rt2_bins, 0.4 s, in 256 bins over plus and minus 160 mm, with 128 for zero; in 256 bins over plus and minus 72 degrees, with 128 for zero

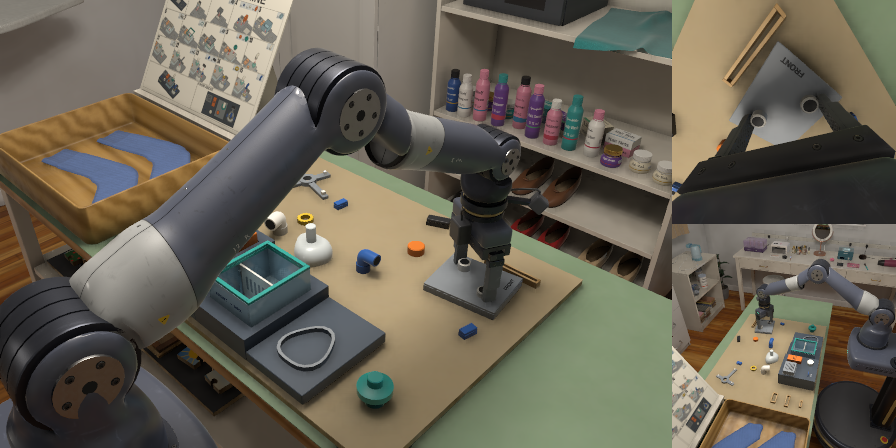R 683 -53 42, 0 0 -100, -47 -88 0, 93. Base. Camera -73 -506 716, 58 59 -56, 71 -71 -2

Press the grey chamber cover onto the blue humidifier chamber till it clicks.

0 128 128 128 128 128 128 62 128 128 128
